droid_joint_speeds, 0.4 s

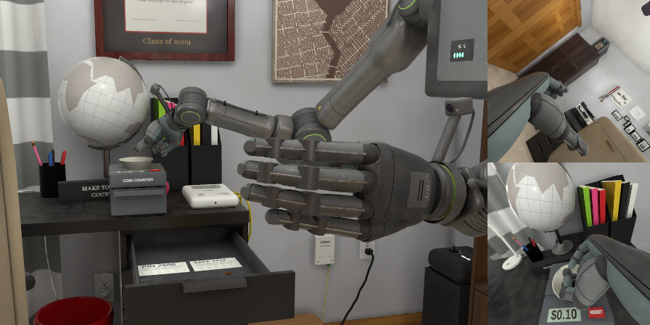R joints 23 36 85 -15 -80 123, 720 -660 288, 71 -21 -67, -28 -96 0, 8, tips 21 36 128, 21 72 130, 8 52 80, -12 49 71, -25 48 64. L joints -3 14 121 -21 -23 119, 627 325 408, 86 -51 8, -50 -86 -14, 114, tips 18 13 147, 25 -124 148, 5 -124 149, -15 -125 145, -33 -123 122. Torso joints 747. Camera 787 824 482, -24 -96 -15, -97 25 0

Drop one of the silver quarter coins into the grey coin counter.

[0.01, -0.02, 0.07, -0.02, -0.08, -0.02, 0.91, 0.000, -0.008, 0.003, 0.000, 0.010, 0.003, 0.000, 0.000, 0.000, 0.000, 0.000, 0.000, 0.000, 0.000, 0.000, 0.00, 0.00, 0.00, 0.00, 0.00, 0.00, 0.00, 0.000, 0.000, 0.000, 0.000, 0.000, 0.000, 0.000, 0.000, 0.000, 0.000, 0.000, 0.000, 0.000, 0.000, 0.000, 0.000]
